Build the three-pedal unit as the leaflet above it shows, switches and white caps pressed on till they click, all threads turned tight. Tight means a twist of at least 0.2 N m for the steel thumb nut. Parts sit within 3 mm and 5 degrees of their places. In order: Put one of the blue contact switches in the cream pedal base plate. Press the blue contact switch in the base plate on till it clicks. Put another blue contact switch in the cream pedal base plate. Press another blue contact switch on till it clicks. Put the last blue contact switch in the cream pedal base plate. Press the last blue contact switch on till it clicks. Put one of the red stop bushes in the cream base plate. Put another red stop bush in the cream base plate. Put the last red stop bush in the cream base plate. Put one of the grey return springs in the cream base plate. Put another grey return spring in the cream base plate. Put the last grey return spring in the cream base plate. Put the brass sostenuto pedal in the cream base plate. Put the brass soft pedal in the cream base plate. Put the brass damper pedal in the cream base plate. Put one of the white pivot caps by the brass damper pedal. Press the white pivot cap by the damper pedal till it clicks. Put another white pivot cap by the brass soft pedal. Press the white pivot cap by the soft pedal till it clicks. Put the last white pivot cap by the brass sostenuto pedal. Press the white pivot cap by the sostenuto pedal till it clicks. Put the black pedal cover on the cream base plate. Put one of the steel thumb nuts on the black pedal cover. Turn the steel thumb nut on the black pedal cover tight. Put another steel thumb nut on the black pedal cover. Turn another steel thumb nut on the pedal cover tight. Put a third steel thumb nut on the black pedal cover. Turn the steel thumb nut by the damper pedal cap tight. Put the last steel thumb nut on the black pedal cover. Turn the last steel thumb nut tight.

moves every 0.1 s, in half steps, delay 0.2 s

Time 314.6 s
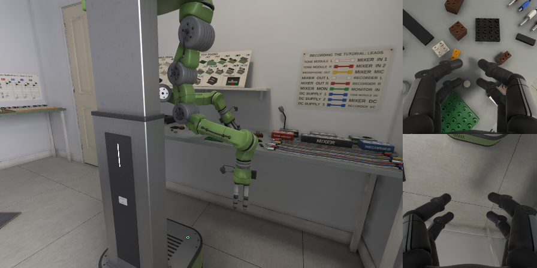C514 R543615421500600500522500597060t518462647i518538647m482538647r482462647e483532464 L556570539554582518532500405023t519520646i518480646m482480646r482520646e447511509

L494536502499500498500
L497532499
L497520499
hold
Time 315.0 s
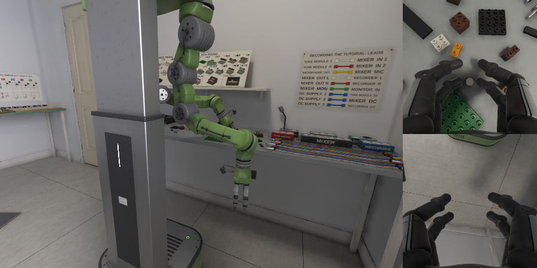C514 R543615421500600500522500598060t518462647i518538647m482538647r482462647e483532464 L554576540554582518532500405023t519520646i518480646m482480646r482520646e446513509

L499502498
hold
hold
L497498499t500498500i500502500m500502500r500498500
Lt500495500i500504500m500504500r500496500
